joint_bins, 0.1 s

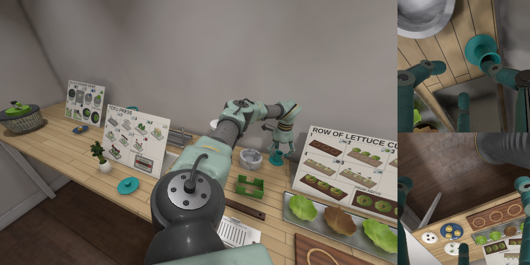R joints -28 134 58 109 -86 116 104, 373 -255 1303, 0 0 -100, 0 100 0, 142, tips 0 -82 147, 71 41 147, -71 41 147. L joints 84 62 -94 51 -113 88 31, 535 613 966, 12 3 -99, 38 92 7, 56, tips 0 36 147, 31 -18 147, -31 -18 147. Torso joints 442. Base. Head 80 34. Camera 41 89 1496, 14 81 -57, 99 -17 0

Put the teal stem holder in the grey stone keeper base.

128 128 128 128 128 128 128 255 128 128 128 128 128 128 128 128 128 128 129 127 130 129 124 144 102 128 128 128 128 128 128 128 128 128 128 128 128 128 128 128
